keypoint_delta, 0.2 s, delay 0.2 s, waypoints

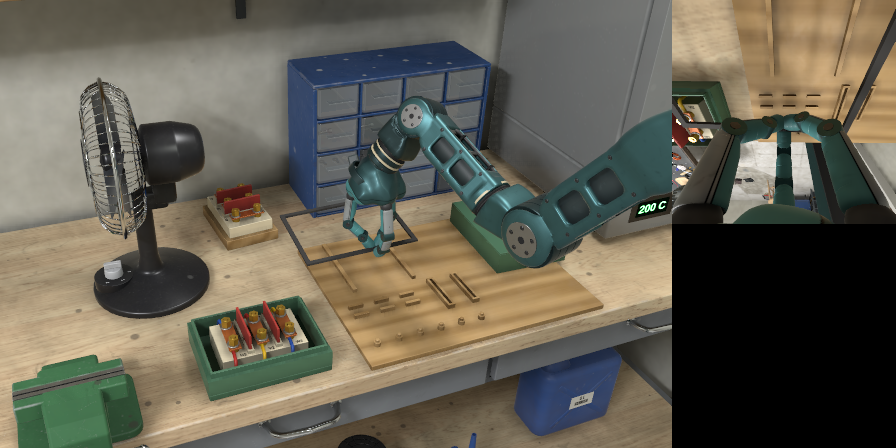R 81 708 1072, 3 100 -8, 99 -4 -14, 2, tips 0 -7 148, 5 3 149, -13 7 152. Base. Camera 833, 1 53 85, 100 -2 0

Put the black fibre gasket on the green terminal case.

R453500438484500500519498496t500517488i476486479m531482475 B500500501
